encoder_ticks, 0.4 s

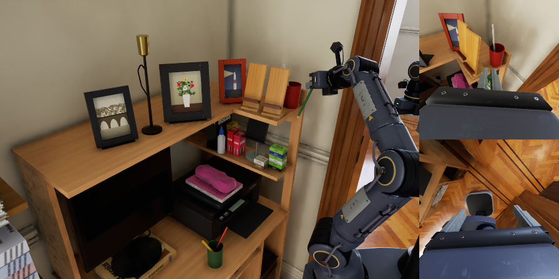R joints -12 12 10 73 -21 102 19, 420 -202 505, 0 0 -100, 0 -100 0, 110. L joints 53 -35 58 85 -10 55 14, 420 176 688, 86 20 -46, 18 -98 -10, 6. Torso joints 547. Camera -558 597 1034, 88 -7 -48, -9 -100 -1
1908,2188,2159,2876,1809,3210,2262,110,2646,1655,2712,3017,1936,2671,2205,6,547

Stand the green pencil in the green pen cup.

1908,2188,2159,2877,1809,3210,2263,110,2545,1624,2554,3189,1939,2639,2195,0,547
